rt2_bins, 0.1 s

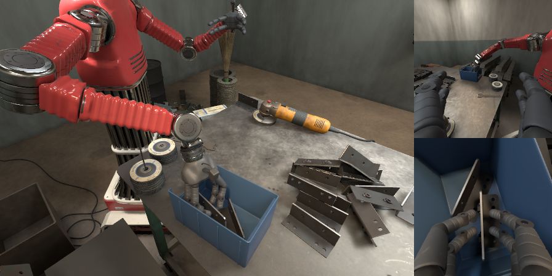R 425 -625 52, 24 -31 -92, -78 -62 0, 23, tips 19 -19 146, 18 19 146, -18 19 147, -18 -20 147. L 500 50 364, -28 -96 -7, -96 28 -4, 126, tips 18 74 147, 18 -74 147, -18 -74 147, -18 74 147. Camera 443 -1013 575, -4 80 -60, 100 2 -3

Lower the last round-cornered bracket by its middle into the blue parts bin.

0 128 128 141 128 128 128 207 128 128 128 128 129 128 128 128 128 128 128 128 128 128 128 128 128 128 0 128 128 128 128 128 128 128 128 128 128 128 128
